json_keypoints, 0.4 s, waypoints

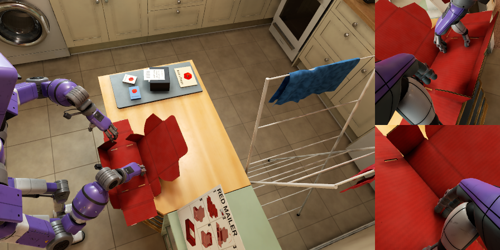R 493 -67 818, 1 0 -100, 92 40 1, 63, tips 15 8 125, 21 86 126, 4 86 126, -12 86 122. L 404 132 907, -11 -4 -99, -76 65 6, 96, tips 15 13 123, 21 -106 124, 4 -107 125, -13 -107 122. Base. Camera 486 -489 1986, 26 45 -86, 94 -33 11
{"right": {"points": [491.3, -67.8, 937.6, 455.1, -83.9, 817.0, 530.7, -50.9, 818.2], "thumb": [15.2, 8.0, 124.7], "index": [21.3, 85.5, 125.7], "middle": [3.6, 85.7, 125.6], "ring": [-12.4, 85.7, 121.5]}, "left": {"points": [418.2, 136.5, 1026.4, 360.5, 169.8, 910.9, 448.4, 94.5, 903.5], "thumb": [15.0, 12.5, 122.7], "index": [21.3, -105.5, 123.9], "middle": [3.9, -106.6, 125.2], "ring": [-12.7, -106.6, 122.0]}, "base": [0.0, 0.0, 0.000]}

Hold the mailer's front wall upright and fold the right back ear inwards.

{"right": {"points": [489.4, -68.6, 927.3, 461.9, -81.2, 806.4, 523.8, -54.3, 808.3], "thumb": [16.9, 14.8, 124.5], "index": [21.3, 85.9, 125.7], "middle": [4.4, 85.7, 125.6], "ring": [-12.4, 86.2, 121.5]}, "left": {"points": [405.3, 96.5, 1018.4, 342.9, 128.3, 905.0, 439.8, 65.6, 893.4], "thumb": [15.0, 12.4, 122.8], "index": [21.4, -105.6, 123.9], "middle": [3.9, -107.5, 124.9]}}
